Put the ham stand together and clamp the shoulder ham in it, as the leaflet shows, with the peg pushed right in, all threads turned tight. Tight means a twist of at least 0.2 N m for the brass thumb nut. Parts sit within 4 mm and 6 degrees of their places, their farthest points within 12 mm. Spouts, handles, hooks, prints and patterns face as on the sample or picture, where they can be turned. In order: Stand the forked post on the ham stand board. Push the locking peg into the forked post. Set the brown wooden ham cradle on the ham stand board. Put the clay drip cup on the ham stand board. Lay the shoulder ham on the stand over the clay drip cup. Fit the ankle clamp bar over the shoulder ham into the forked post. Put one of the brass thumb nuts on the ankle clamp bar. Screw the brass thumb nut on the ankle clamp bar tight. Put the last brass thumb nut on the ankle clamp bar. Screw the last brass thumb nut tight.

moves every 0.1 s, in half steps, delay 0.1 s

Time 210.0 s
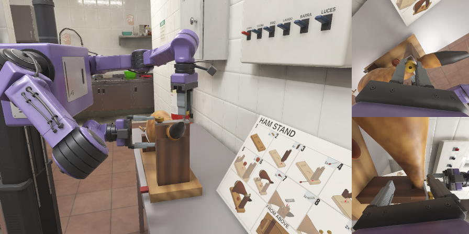C514 R479565450600501506500401516088e447549368 L506545438500600500449500414028e463503509

L498512499
L497512501
L500500500
hold
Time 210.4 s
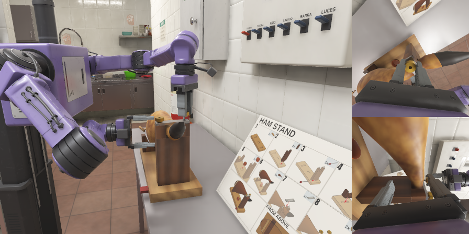C514 R479564450600501506500401516088e447549368 L506546438500600500449500414028e463504509

hold
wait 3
L502502501
L502502504
L501502506
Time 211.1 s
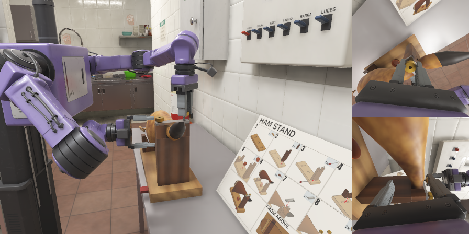C514 R479565450600501506500401516088e447549368 L506546438500600500449500414028e463504509

L499504506
L495504504
L494504501
L494504499500502500500
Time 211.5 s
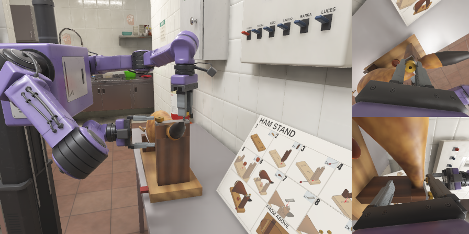C514 R479565450600501506500401516088e447549367 L506546438500600499449500414028e463504510

L494504494
L497504493
L500500493
L504498493
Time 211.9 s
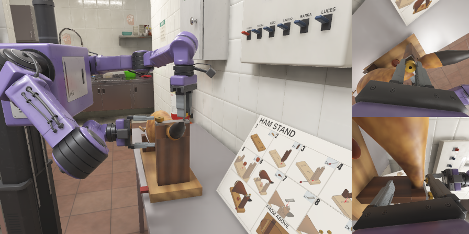C514 R479565450600501506500401516088e447549368 L506547438500600500449500414028e463504509

L506498494
L508498495
L508498498
L509498501
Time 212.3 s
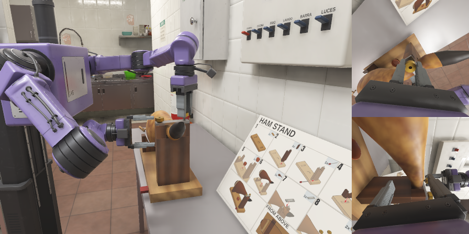C514 R479564450600501506500401516088e447549368 L506547438499600500448499414028e463504508

L508498503
L507498504
hold
hold
